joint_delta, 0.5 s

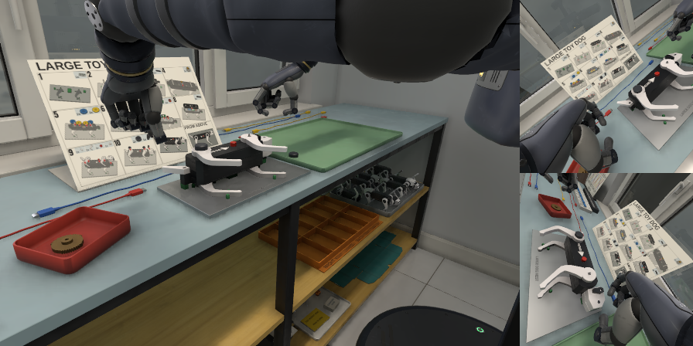R joints 84 50 -86 116 57 -66 53, 538 -139 849, 1 1 -100, 94 33 1, 21, tips 17 22 106, 17 72 108, 6 44 74, -10 40 66, -21 39 59. L joints 87 46 -85 72 106 -58 -17, 651 225 871, -11 -13 -99, -76 65 0, 12, tips 18 -28 107, 18 -66 108, 7 -43 74, -10 -40 66, -21 -39 60. Torso joints 563. Base. Camera 337 670 1024, 27 -89 -37, -96 -29 2

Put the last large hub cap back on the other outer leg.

R398626467549412609480500t500500501i501500500m500500500r500500500l500500500 L500500500500500500500501t500500500i500500500m500500500r500500500l500500499 B500500500
